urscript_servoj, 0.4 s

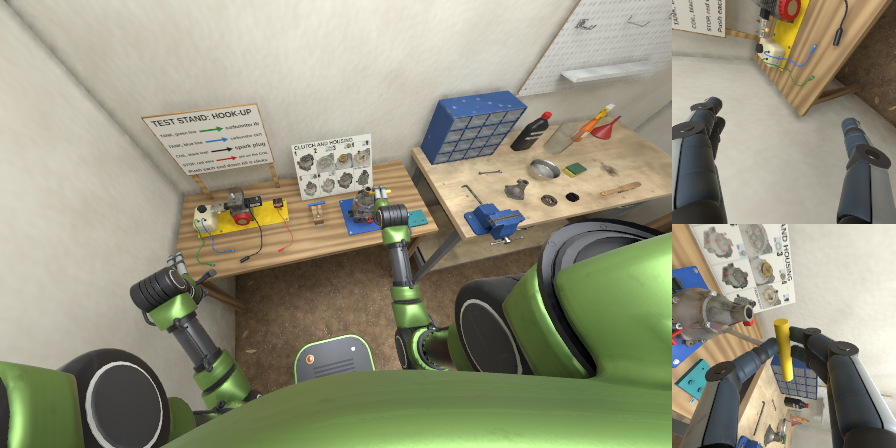R joints 5 -5 115 -2 -76 6, 613 -283 1161, 95 -17 -27, 26 -7 96, 7, tips 0 -12 144, 12 11 146, -12 12 146. L joints 26 -15 134 0 -109 0, 425 385 1148, 69 33 -65, -58 -28 -76, 126, tips 0 75 145, 12 -74 147, -12 -74 147. Torso joints 842. Base. Head -12 58. Camera 100 -14 1834, 52 -11 -85, -21 -98 0
servoj([0.0852, -0.0866, 2.0089, -0.0414, -1.3241, 0.1033]) # right
rq_move(241) # right
set_thumb([0.000, -0.012, 0.144]) # right
set_index([0.012, 0.011, 0.146]) # right
set_middle([-0.012, 0.012, 0.146]) # right
servoj([0.4468, -0.2657, 2.3462, 0.0012, -1.9089, 0.0002]) # left
rq_move(0) # left
set_thumb([0.000, 0.075, 0.145]) # left
set_index([0.012, -0.074, 0.147]) # left
set_middle([-0.012, -0.074, 0.147]) # left
set_torso([0.842])
set_base([0.000, 0.000, 0.0000])
set_head([-0.2080, 1.0136])

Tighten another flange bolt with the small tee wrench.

servoj([0.1094, -0.1429, 1.9531, -0.0293, -1.1365, 0.0145]) # right
rq_move(255) # right
set_thumb([0.000, 0.010, 0.133]) # right
set_index([0.012, -0.010, 0.136]) # right
set_middle([-0.012, -0.014, 0.133]) # right
servoj([0.4457, -0.2642, 2.3443, 0.0007, -1.9090, 0.0011]) # left
